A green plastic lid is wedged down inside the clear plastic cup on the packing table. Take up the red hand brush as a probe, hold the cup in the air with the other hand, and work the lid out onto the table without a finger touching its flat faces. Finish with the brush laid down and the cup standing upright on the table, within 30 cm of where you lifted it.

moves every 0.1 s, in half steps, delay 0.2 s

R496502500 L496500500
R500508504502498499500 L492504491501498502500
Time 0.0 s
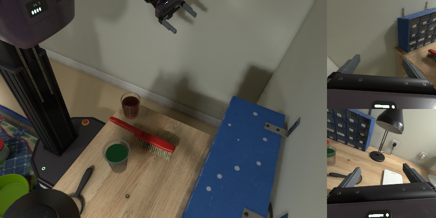C550 R403634297587529460474458413110e335542318 L534628474571523434430529435110e406613527

R509514511504496500500 L485510474502496506497
R519524519507494500500 L474518448503494512500
R530534531510492501500 L463528424508490519500
R537538538512488500500 L458534413508488523500
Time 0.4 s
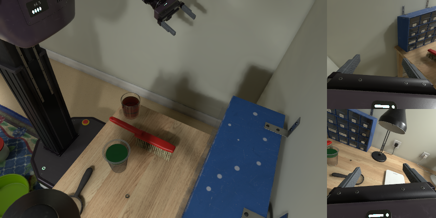C550 R406636300588531463477461411110e335544317 L531631468572528436430526433110e404613526

R540538543513488501500 L456536409508486523497
R539538546513488501500 L456538409508486523500
R539540549513488501500 L456538409508488523497e539550465
R539540546512488500500 L456538409508488523500e542558451
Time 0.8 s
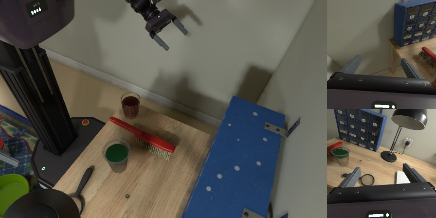C550 R415644309590534474485469406110e338550312 L523639448571544446434518427104e403617521

R540538543512486500500 L455536408508486523497e556554461
R539538542513486501500 L452536407508488523500e585544484
R536536541513488501500 L451538410508488523497e606542484
R536534541513490501500 L455538415508488523500e620546465
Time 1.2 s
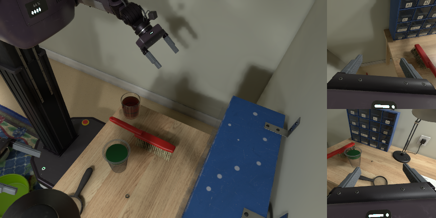C550 R425652319592536486494478403110e341559309 L514646427567560456439511422098e410625516

R536534537512490500500 L453536416507490522497e643540455
R534534535510490501500 L453532416506492520500e658528443
R538534537510490501500 L456532414505490518497
R542536539510490501500 L458534408505490518500
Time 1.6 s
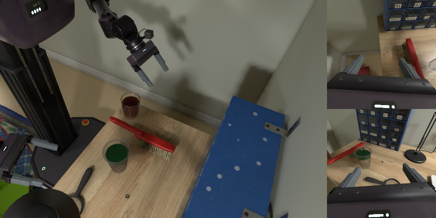C550 R435660329593538498503487401110e345567306 L505655409558574466445505417089e442629512

R545540540510490501500 L456534402505490518497e573520388
R549540542510490501500 L454538399506490517500e529528386
R549540542510490501500 L458540401506492517497e484540387
R550540541510490501500 L458542406505492518500
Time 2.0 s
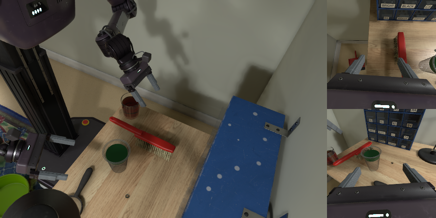C550 R445668336592538507510494401110e351578304 L499664392551582474451503413086e466629493

R542534535507492500500 L466534425503494515497
R528524525504496500500 L475524447501496509500
R514512515503498501500 L484512472500498504497
L492502488
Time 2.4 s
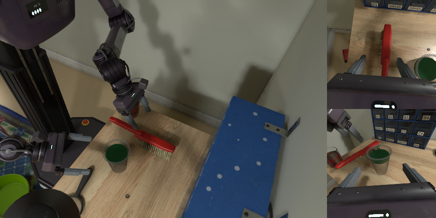C550 R455675344592537514515500401110e358588304 L492673375543588480456501410077e462634476

L496498498500502500497
L497498499
L497498499499500498500
hold
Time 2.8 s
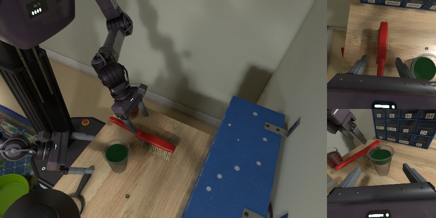C550 R455675344592538514515500401110e359588304 L492673374542589480456501410074e461634474

hold
hold
L497498499500500500497
R494504502 L497498499500500500497
L496500498
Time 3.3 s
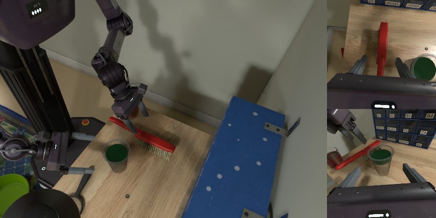C550 R455675344592538514515500401110e359588304 L492673374542588480456500410074e461634474

hold
hold
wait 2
R511508502 L504514495499500498500
R529514505500500500497 L513532491499500498497
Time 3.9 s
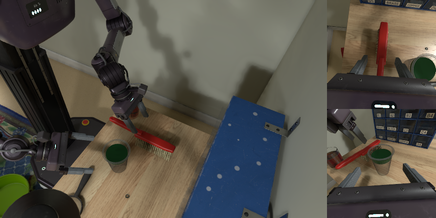C550 R455675344592538514515500401110e359588304 L492673374542589480456500410071e461634474

R552522507 L522552486
R569528510 L530566483
R570530512500500500497e565546508 L528568484
R561526510e563540509 L525558486
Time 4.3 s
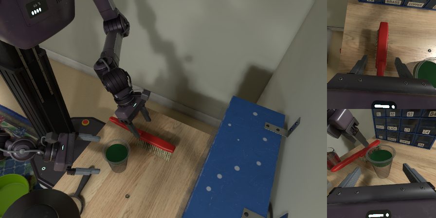C550 R464679346592537514515500401107e366595305 L496681372542588480456500410071e455637471

R544520510500500500497 L518542491499500498497
R529514508 L510528493
R512508504500500500497 L503512498499500498497
L500502500
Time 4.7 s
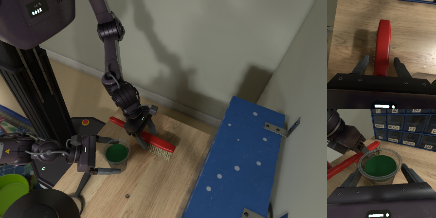C550 R477684348592537514515500401102e374601306 L502694369542588479456500410065e452638467

R496502500500500500497 L498500501500500500497
hold
R497500499500500500497 L500500500499500498497
hold
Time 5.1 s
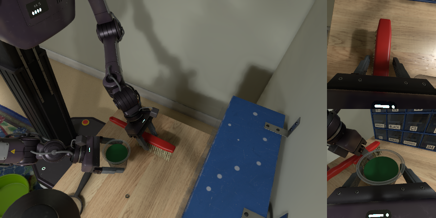C550 R478684348592537514515500401096e374601307 L502694369542588479456500410059e451638467

R498502501499500498497 L498498501502500499497
R497502502 L498498501
R496502500500500500497 L500500500500500500497
L498500501
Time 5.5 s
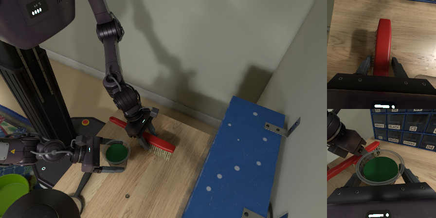C550 R478684348592537514515500401090e375602307 L502694369542588479456500410053e452638467

R497500499500500500497 L498500501499500498497
hold
R497502502500498500497 L498500501502500499497
R497502502
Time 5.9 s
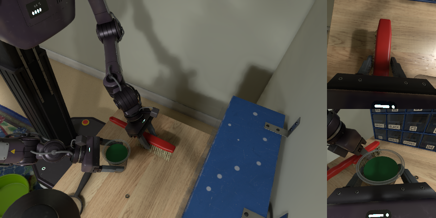C550 R478684348592537514515500401084e374601307 L502694369542588478456499410047e451638468

R497502499500500500497 L497498499500500500497
hold
R497500502500500500497 L498500501499498498497
hold
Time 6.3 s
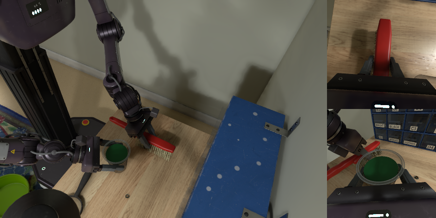C550 R478684348592538514516500401078e374601306 L502694369542588479456500410041e451638467

R497502499499500498497 L500500500502500499497
R497502499
L498498501500500500497
hold
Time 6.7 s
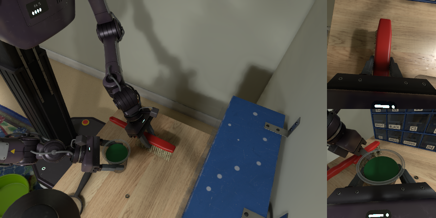C550 R478684348592537514515499401076e374602307 L502694369542588479456500410036e452638467

hold
hold
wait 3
L497496499
hold
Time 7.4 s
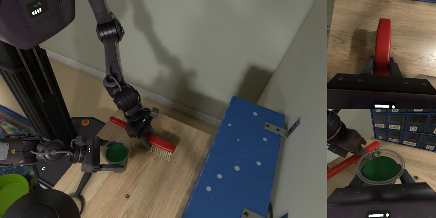C550 R478684348592537514515499401076e374602307 L502694369542588479456500410036e451638467

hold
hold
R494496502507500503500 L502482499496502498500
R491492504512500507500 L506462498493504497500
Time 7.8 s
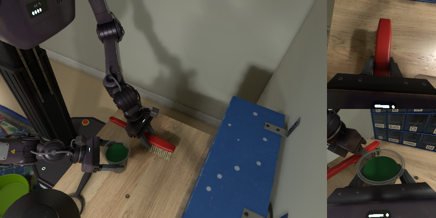C550 R478684348592537514515499401076e374602307 L502694369542588479456500410036e451638467

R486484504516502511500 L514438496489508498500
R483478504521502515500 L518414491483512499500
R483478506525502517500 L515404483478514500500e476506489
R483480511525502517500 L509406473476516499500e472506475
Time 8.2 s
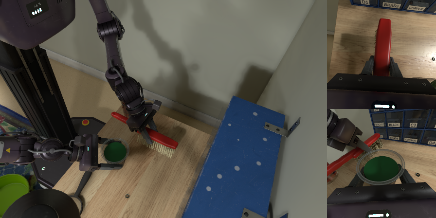C550 R475680349588544519513516402076e371596304 L506678367541585466449490414036e450638471

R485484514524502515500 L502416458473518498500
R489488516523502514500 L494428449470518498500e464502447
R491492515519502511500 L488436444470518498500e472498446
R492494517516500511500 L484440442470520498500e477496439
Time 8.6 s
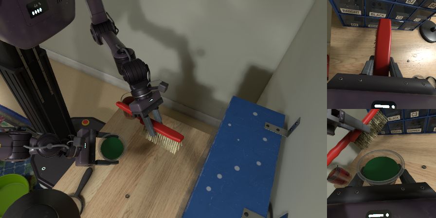C550 R473677352583550526508535407077e368590303 L506660358535575444438473426036e442640468

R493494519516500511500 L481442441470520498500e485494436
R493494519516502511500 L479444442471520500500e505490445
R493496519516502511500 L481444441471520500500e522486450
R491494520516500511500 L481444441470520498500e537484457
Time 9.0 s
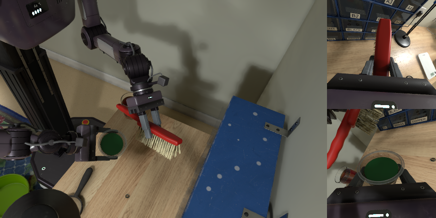C550 R472675355579553531504545411077e367589302 L503649346526562426429461442036e437639459

R491494520516500511500 L480442444470520498500e545484464
R493494519516502511500 L480442444468520499500e555482467
R493496519516502511500 L479446445469520501500e557480470
R493494519516500511500 L479448449471520500500e561476473
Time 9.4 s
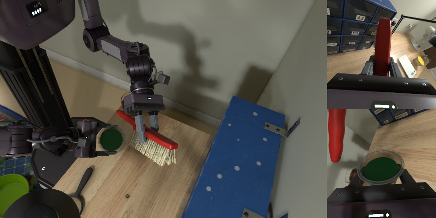C550 R471674359575555537499557418077e367587302 L499636333514542410421450464036e443637454

R493494519518500510500 L479452452470520498500e554476473
R494496516518502510500 L474464460470518498500e549478476
R494498513516502511500 L469488477473518498500e541486493
R493496512516500511500 L467512497476516499500e527492502
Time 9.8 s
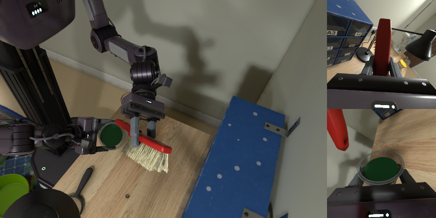C550 R470672363570556544492568427077e367587301 L494626321498518402417444491036e451635451

R494498506513500509500 L472524511480512499500e516496502
R495502503508500505500 L478524514487508499500e511496498
R496502500504500502500 L487516509
hold
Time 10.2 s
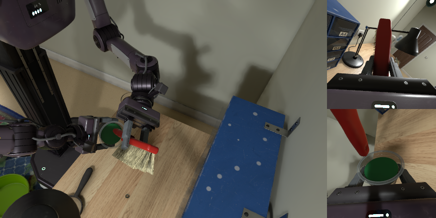C550 R470672364568556548488573433077e368586301 L489630322490506401417445505036e450636454

hold
L497502502
L497502502500500500490
R497502502 L493506507500500500490
L489512512500500500490
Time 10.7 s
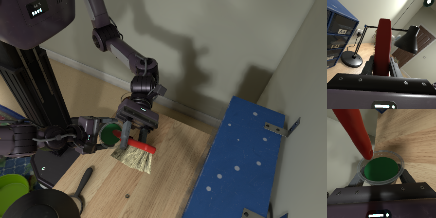C550 R470672364567556549487574433077e368586301 L489631323490506401417445505036e450636454

L490516514
L490514511
L491510508
L491508508
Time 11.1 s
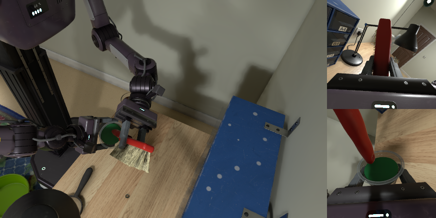C550 R470672364567556549488573433077e368586301 L488633325490506401417444505036e449637457

hold
hold
hold
hold
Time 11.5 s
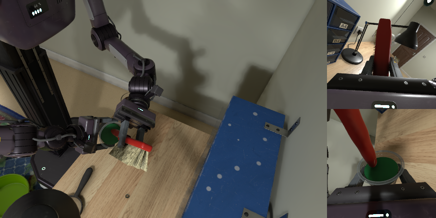C550 R470672364567556549488573433077e368586301 L487634326490506401417444505036e448637458

L497502502
L495502503
hold
hold
hold
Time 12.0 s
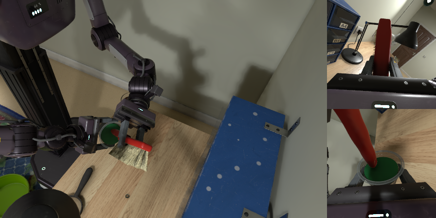C550 R470672364567556549488573433077e368586301 L487635326490506401417444505036e448637458

L497502502
L495502503
hold
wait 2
L497502502
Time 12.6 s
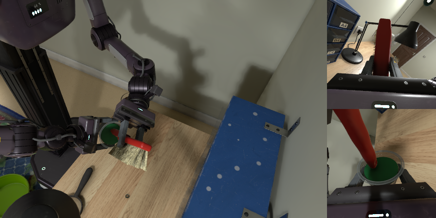C550 R470672364567556549488573433077e368586301 L487635326490506401417444505036e448638458

hold
hold
L495500503
hold
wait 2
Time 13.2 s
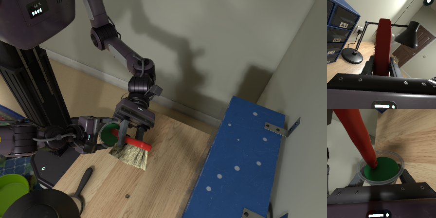C550 R470672364567556549488573433077e368586301 L487635327490506401417445505036e447638458

L495504503
hold
L496502500
R499500498500502500500
L495502503
hold
L495502503
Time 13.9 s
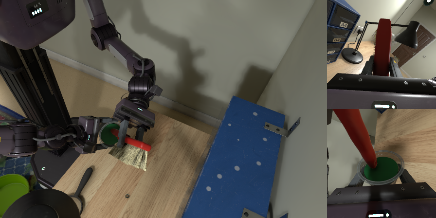C550 R470672364567556548487573433077e368586301 L487635327490506401417445505036e448638458

hold
hold
hold
hold
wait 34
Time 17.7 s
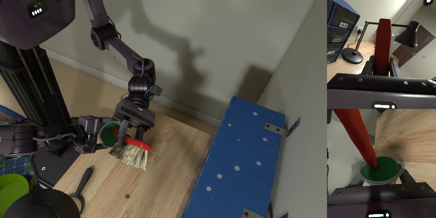C550 R470672364567556548487573433077e368586301 L487635327490506401417445505036e448638458

hold
hold
L497502502500500500500
hold
L495502503
hold
L494502502
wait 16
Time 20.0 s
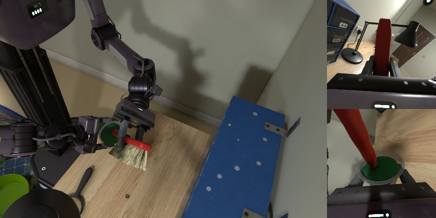C550 R470672364567556548487573433077e368586301 L487635326490506401417445505036e448638458

L497502502
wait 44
L495502503
hold
hold
hold
L496502500
hold
hold
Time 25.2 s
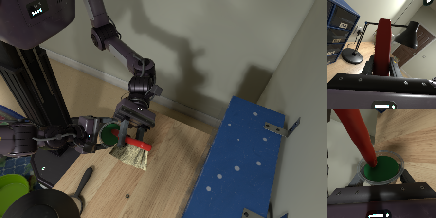C550 R470672364567556548487573433077e368586301 L487635326490506401417445505036e448637458

R497500499 L495502503
hold
hold
hold
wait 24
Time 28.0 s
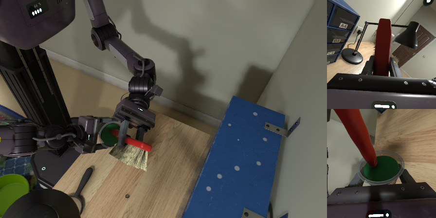C550 R470672364567556548487573433077e368586301 L487635326490506401417445505036e448637458

hold
hold
hold
hold
L497502502
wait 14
L494502502
hold
hold
hold
L495502503
hold
hold
L497502502
hold
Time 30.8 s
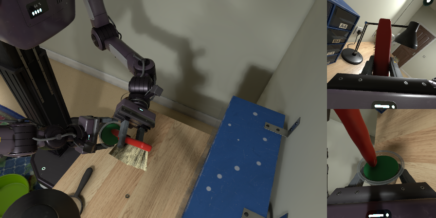C550 R470672364567556548487573433077e368586301 L487634326490506401417445505036e448637458

hold
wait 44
L495502503
hold
hold
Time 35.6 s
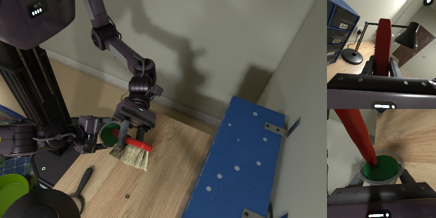C550 R470672364567556548487573433077e368586301 L487634326490506401417445505036e448637458

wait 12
L496502500
hold
L495502503
hold
hold
hold
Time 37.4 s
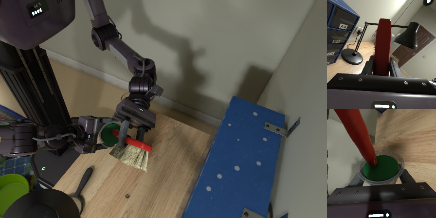C550 R470672364567556548487573433077e368586301 L487634326490506401417445505036e448637458

L497502502
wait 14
L494502502
hold
hold
L497502502
hold
hold
hold
hold
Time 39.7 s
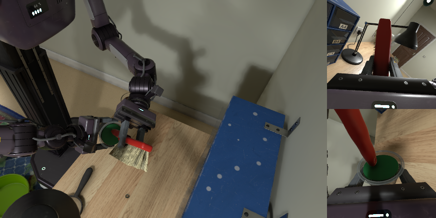C550 R470672364567556548487573433077e368586301 L487634326490506401417445505036e449637457

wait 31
L497502502
hold
hold
hold
hold
hold
hold
hold
hold
hold
L494502502
hold
hold
hold
hold
hold
hold
hold
hold
hold
hold
L497500502
hold
L495502503
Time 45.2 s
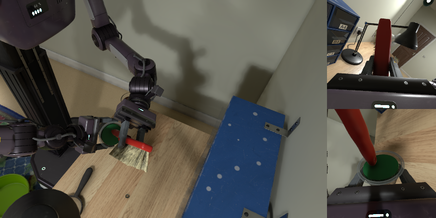C550 R470672364567556548487573433077e368586301 L487634325490506401417445505036e449637457

hold
L497502502
hold
hold
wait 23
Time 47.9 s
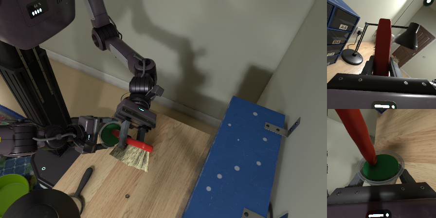C550 R470672364567556548487573433077e368586301 L487634325490506401417445505036e449637457

hold
hold
hold
hold
hold
hold
hold
hold
hold
hold
hold
hold
hold
hold
L494502502
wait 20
L497502502
hold
hold
hold
hold
hold
hold
hold
hold
hold
hold
hold
hold
hold
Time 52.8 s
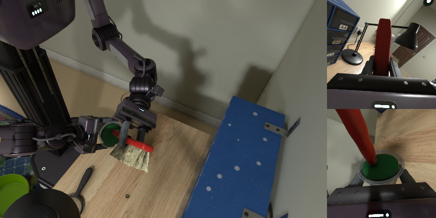C550 R470672364567556548487573433077e368586301 L488634325490506401417445505036e449637457

hold
hold
hold
L495502503
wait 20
L495502503
hold
hold
hold
L496502500
hold
L495502503
hold
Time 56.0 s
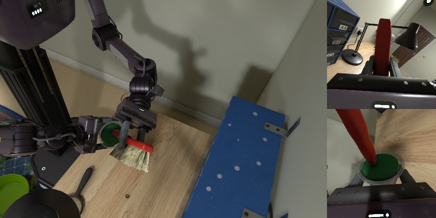C550 R470672364567556548487573433077e368586301 L488633325490506401417445505036e449637457

L495502503
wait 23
L497502502
hold
hold
hold
hold
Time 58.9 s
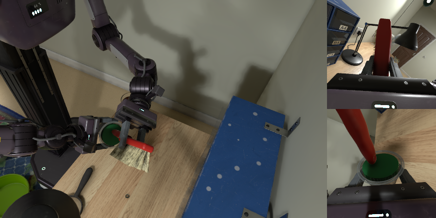C550 R470672364567556548487573433077e368586301 L488633325490506401417445505036e449637457

hold
hold
L494502502
hold
hold
hold
L495500503
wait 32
L497502502
hold
hold
